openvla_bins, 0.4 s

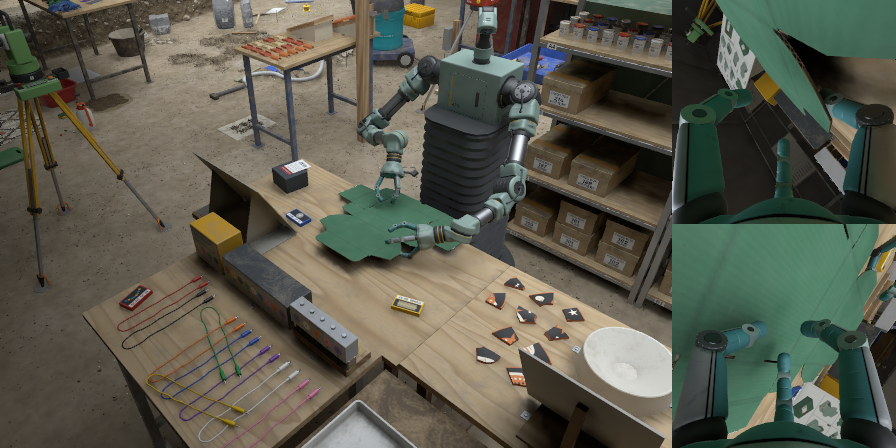R 210 -98 2123, -13 99 -9, -56 -15 -81, 44, tips 0 -30 146, 26 15 147, -26 15 147. L 196 62 1867, -94 16 31, 27 88 39, 81, tips 0 49 147, 42 -24 147, -42 -24 147. Base. Camera 2030, -4 -80 -60

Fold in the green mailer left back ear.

129 139 142 127 129 128 81 128 128 128 128 128 128 128 128 128 128 128 128 128 128 128 147 128 127 127 128 128 128 128 128 128 128 128 128
